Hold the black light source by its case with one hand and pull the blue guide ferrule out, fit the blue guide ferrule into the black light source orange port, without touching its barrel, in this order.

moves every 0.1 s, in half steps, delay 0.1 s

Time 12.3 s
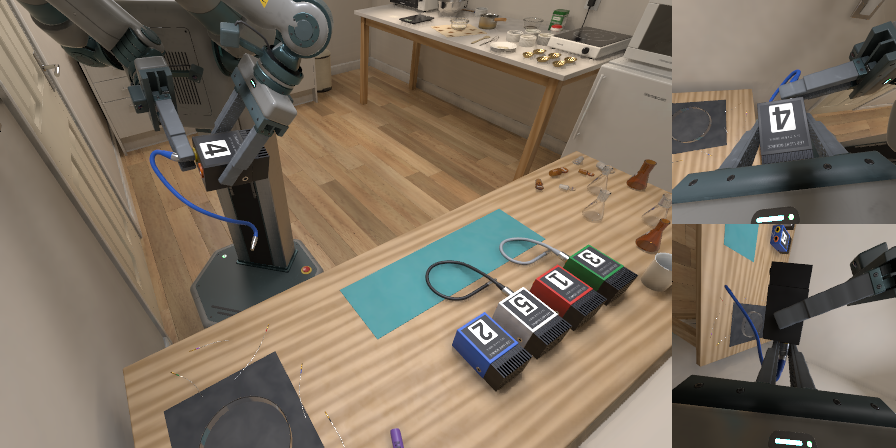C541 R438575376545546423531412465017e353478424 L448579381436577493456471585075e421482401

R492496500 L501496506
R487494497 L504498507
R482494494 L509498510
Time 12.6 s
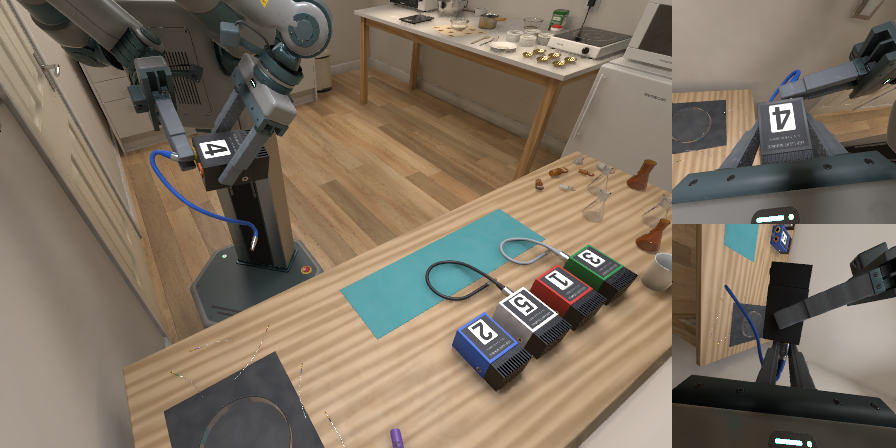C541 R438575376545546424531412465017e353478424 L448579381436576493456471585075e421482401

R479494491 L516498513
R477494491 L520500514
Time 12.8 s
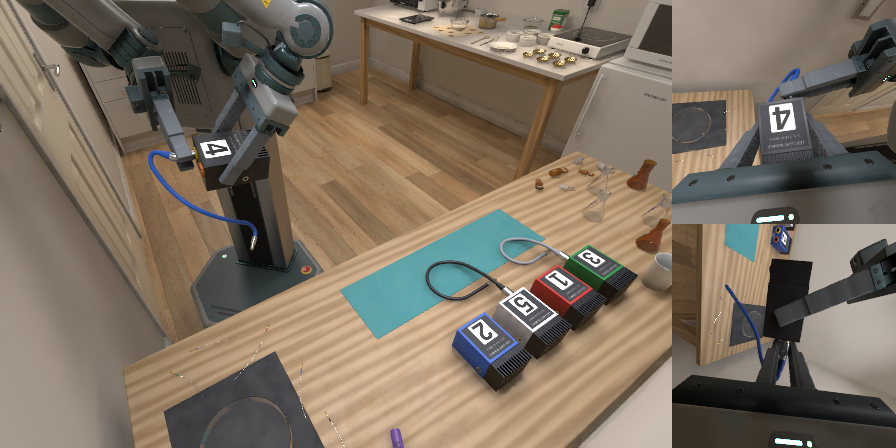C541 R437575375546546424531412465017e352478424 L448579381435576493456471585075e421482401

R477494491 L522500515
R482494494 L518500514
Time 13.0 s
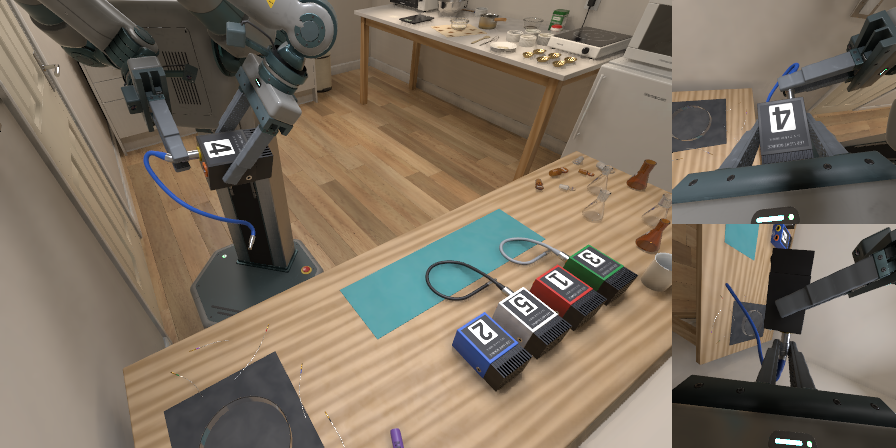C541 R435574374545546424531412465017e351478424 L450579382436576493456471585075e422482401

R488496495 L514498513
R497500488 L509496510
